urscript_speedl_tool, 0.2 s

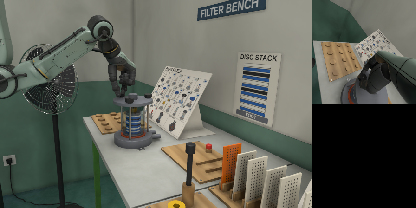R -138 170 918, 0 100 0, 50 0 87, 8, tips 15 38 147, 24 77 150, 8 52 81, -14 48 73. Base. Camera 353, 0 23 97, 100 -1 0

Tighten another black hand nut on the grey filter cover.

speedl(in_tool([-0.001, -0.001, 0.000, -0.01, 0.01, 0.66]), a=5)
rq_move(255)
set_thumb([0.000, 0.000, 0.000])
set_index([0.000, 0.000, 0.000])
set_middle([0.000, 0.000, -0.007])
set_ring([0.000, 0.003, -0.005])
set_base([0.000, 0.000, 0.00])
